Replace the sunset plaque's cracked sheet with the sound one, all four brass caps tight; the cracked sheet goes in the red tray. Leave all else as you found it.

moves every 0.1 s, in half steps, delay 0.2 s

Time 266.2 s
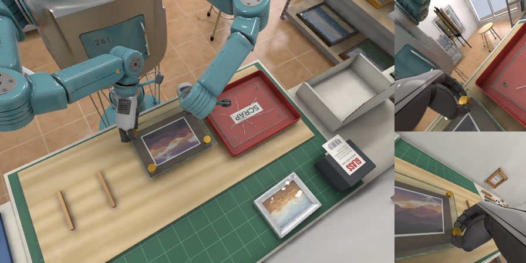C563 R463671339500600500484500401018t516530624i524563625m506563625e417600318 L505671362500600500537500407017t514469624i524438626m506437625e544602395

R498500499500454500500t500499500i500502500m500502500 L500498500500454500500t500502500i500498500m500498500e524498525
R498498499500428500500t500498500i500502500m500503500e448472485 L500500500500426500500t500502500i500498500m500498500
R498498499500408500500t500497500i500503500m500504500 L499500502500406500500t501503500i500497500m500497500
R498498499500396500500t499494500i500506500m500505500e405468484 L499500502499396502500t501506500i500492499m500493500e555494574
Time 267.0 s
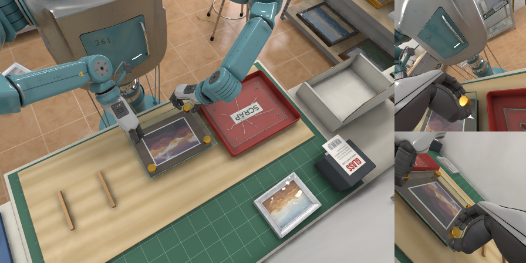C563 R463670338500600500572500431033t515523624i524570625m506570625e391591314 L505671362501600500598499480033t515477624i524429626m507429626e559600416

R500500500502412501500 L498498499499408502500
R501498498501426498500m500501500 L499498497499422502500
R501498498501450498500e503470509 L498498499499448502500e492450509
R503498499501470498500e515466510 L500498500502470501500
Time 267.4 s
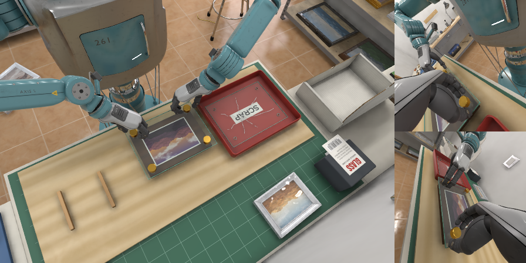C563 R463671339499600499600501491034t515522624i524571625m506571625e381585316 L504671362501600500588499547034t515478624i524428626m507429626e562592426

R502500501500480500500 L500500500502478501500
R502500501500482500500 L500502500500480500500
R500500500500480500500 L500500500500480500500
R497500498499480502500e536458518 L500500500500480500500
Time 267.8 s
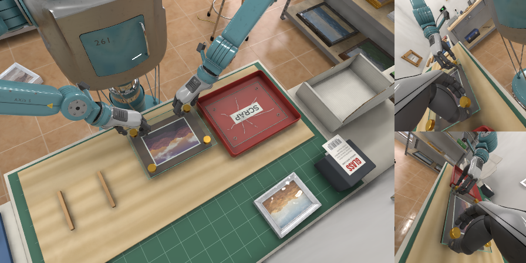C563 R463670339500600500599500513034t515522624i524571625m506572625e385578318 L504671362500600500575500567034t515478624i524428626m507429626e560584426

R498500499499482502500e526476512 L500500500500480500500
R503502499500482500500 L499500502500482500500
R503500499501480498500 L498500499500480500500
R502500501500464500500e440604464 L498500499502466501500
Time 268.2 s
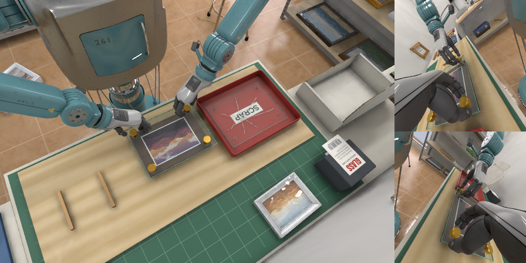C563 R463670338500600499596501527034t515522624i524571625m506572625e389574320 L504670362500600500565500576034t515478624i524428626m507429626e557578424

R499500502499446502500e447624468 L500500500500450500500e536588533
R496502500500436500500 L503500499498438499500e530590527
R497502498500422500500 L506500499498424499500
R499500497500406500500 L503498499500410500500
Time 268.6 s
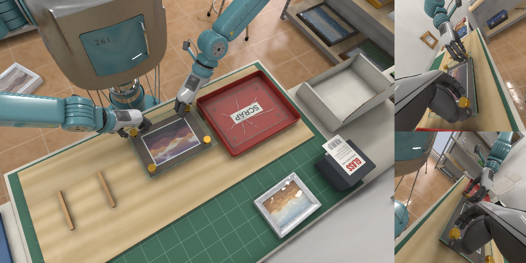C563 R463670338499600499584501553034t515522624i524571625m506572625e380595314 L504671363500600501541499591034t515478624i524428626m507429626e563593429

R500500500500396500500 L501500498500400500500
R500500500500392500500e587528502 L500500500498398499500e466522409
R500502500500390500500 L499502502498396499500
R500500500500390500500e598506514 L499502502501392498500e437510395
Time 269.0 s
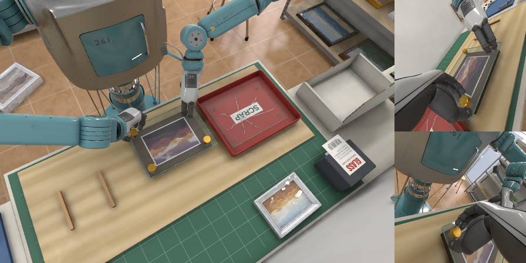C563 R463670338500600500532500595034t515522624i524571625m506572625e393605312 L504670362499600500477499597034t515478624i524428626m507429626e560601418

R500502500499390502500 L500502500503390499500e428504401
R501502498497394501500e591486525 L498502499501394498500e426478412
R500502500497426501500 L499502502501428498500e444474443
R498500499497468501500 L500500500502468497500
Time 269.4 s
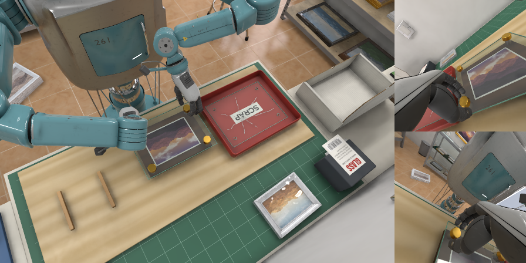C563 R463670338501600501456499590034t515522624i524571625m506572625e412605316 L504671362499600500416499554034t515478624i524428626m507429626e547601398

R498500499 L499500502501492498500
hold
hold
Rt500505500i499496500m500496500 Lt500495500i500505500m500506500
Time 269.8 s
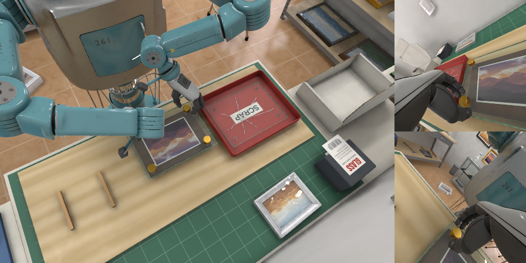C563 R463671338500600500436500577034t515522624i524571625m506572625e415604317 L504671363500600500405500533034t515478624i524428626m507429626e543599395

Ri499495500 Lt500494500i500506500
Rt500505500m500496500 Li500506500m500506500
Rt500504500i500495500m500496500 Lt500496500i500506499m500506499
Rt500504500i500495500m500496500 Lt500496500i500506499m500506499
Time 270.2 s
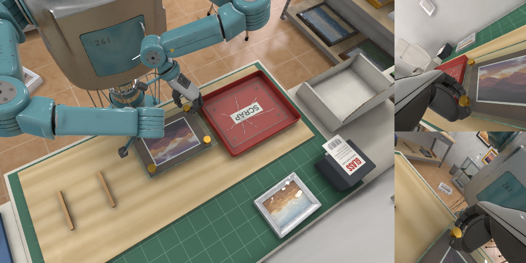C563 R463671338500600500436500577026t515527624i523567625m506568625e415604317 L504671363500600500406500533024t515473624i524434626m507434626e543599395

Rt500504500i500495500m500496500 Lt500496500i500501500m500501499
Rt500504500i500500499m500496500 L500500500t500499500i500501500m500502499
Rt500502499i500498499m500499500 Lt501493498i499504499m499505498
Rt501509498i499495499m500497499 Lt501487496i499508498m499509497
Rt501512497i499493499m500496498 Lt501484495i499509497m499509496
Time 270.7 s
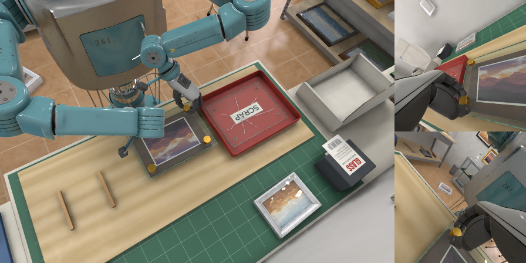C563 R463671338500600500436500577020t515530625i524564625m506564625e415604317 L504671362500600500406500533020t515471625i524436626m507436626e544599395

R500500500500510500500t501511497 L500498500500510500500t501484495i499509497m500509497
R500500500500534500500t501512497i499492498m500494498 L500498500500534500500m500509497
R500500500500562500500e457500486 L500498500500562500500t501488497i498507498m500507498e534476536
R500500500500588500500 L500496500500588500500t501489497i499506498m500506498
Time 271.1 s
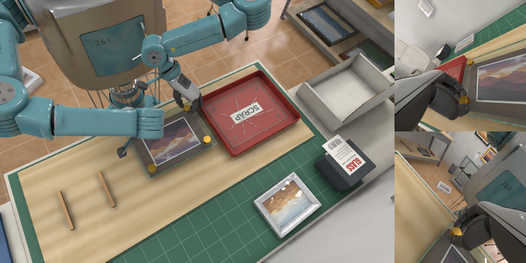C563 R463671338500600500445500583018t515531624i524563626m507564625e413605317 L504671363500600500410500543016t515469624i524437625m506438625e545599397

R500500500500604500500t502512496e415494481 L501496498500602500500e558470580
R500500500500608500500t502513496m499493498 L501498498499606502500t501487496i499507498m500507497
R500500500501608498500t502515495i498491497m499493497e406482491 L500496500499604502500t501485496i498508498e551476597
R500498500501604498500t502517495i498490497m499492497 L500496500500602500500t501483495m499508497
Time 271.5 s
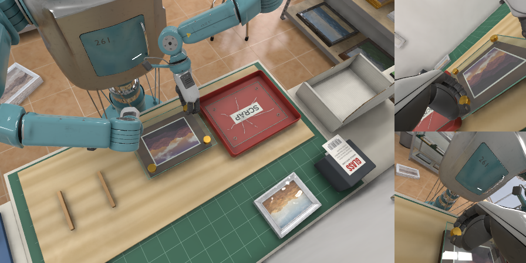C563 R463671338499600499511501599017t515531624i524563626m507564625e397604313 L504671362500600500457500590017t515470624i524437625m506438626e556594412

R500498500501600498500 L498498499500596500500e527490572
R503498499500590500500 L498498499502586501500i499509497
R503498499498582499500e474438511 L498498499501578503500m500508496
R503498499499566497500e497428512 L498496499499562502500
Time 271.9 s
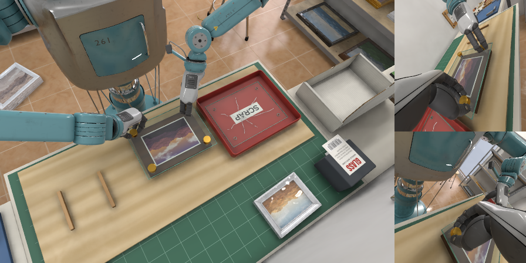C563 R463671338499600499573501568017t515531624i524562626m506563625e382597313 L505671363501600501524499597016t516469624i524437626m506438626e562590427

R503498499501546498500e514430516 L497496501499544502500
R503500499500532500500 L497498501500532500500e474452478
R502500497500528500500e524448515 L499498502500528500500e475460479
R501498498500528500500e515466510 L500496500500528500500e483474486
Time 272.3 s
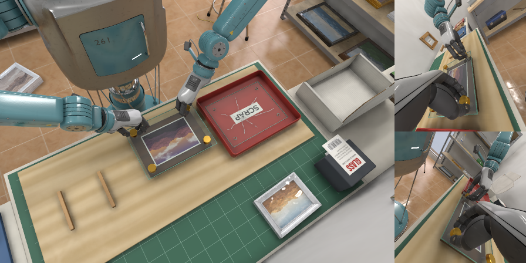C563 R463671339499600500593501537017t516531625i524562625m506562625e383583316 L504671362500600501556499583016t516469624i524437625m506439625e557579424

R502500501500528500500 L500498500500528500500
R502500501500528500500 L498498499500528500500
R502502501500540500500e460566481 L497498501500542500500
R501500498500556500500 L497498501500560500500
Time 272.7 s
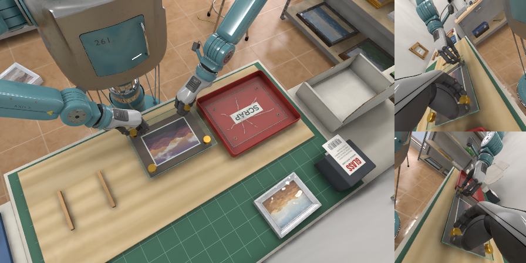C563 R463670339500600500598500518017t515531625i524562625m506562625e383581317 L505671362500600500571499570016t516469624i524437625m506438625e557580424

R501500498500570500500 L499498502499572502500e524602504
R501500498498584499500 L502498501499586502500
R501500498498594499500 L503498502499598502500
R499500497500602500500 L502498501500608500500e468528424
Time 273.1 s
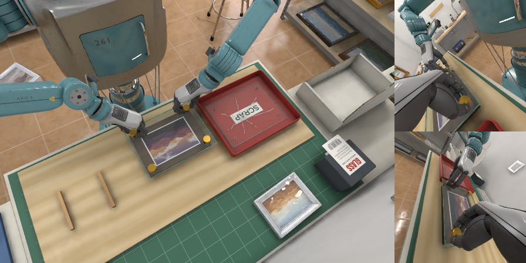C563 R463671339499600500595501470017t515531625i524562625m506562625e380595314 L505671362500600500596500527016t515469624i524437625m506438625e562599424

R499500497500606500500 L502498501500610500500
R500502500498608499500e612516508 L502498501500610500500e450508415
R500502500497608501500e613516516 L502500501500610500500
R500500500497608501500e610494526 L502498501500610500500
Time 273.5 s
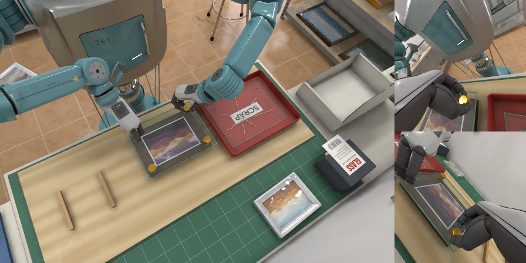C563 R463671339500600501550501413017t515531625i524562626m506562625e399601313 L505671362500600500588500452016t515469624i524437625m506438626e554604408

R497502501499602502500e598468532 L499498502500602500500e445488438
R497500501497566501500e564466527 L501498503501566498500t500484495
R497500501498528499500 L501498503499526497500
R497500501500506500500
